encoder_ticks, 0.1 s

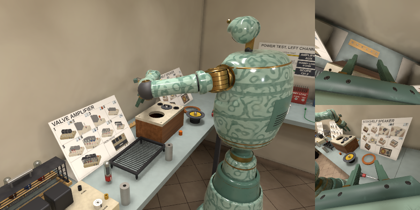R joints -4 50 32 107 -99 97 -87, 408 -382 267, 46 77 -43, 86 -51 2, 40. L joints 80 51 -82 100 82 -97 -70, 564 312 177, 41 20 -89, 48 -88 2, 58. Torso joints 359. Base. Camera -531 1053 735, 71 -58 -40, -63 -78 0
1999,2618,2412,3268,921,3151,1060,40,2957,2630,1112,3189,2980,948,1250,58,359,0,0,2048

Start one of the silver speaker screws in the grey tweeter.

1999,2618,2412,3268,921,3151,1060,40,2934,2615,1121,3065,2991,990,1219,18,359,0,0,2048
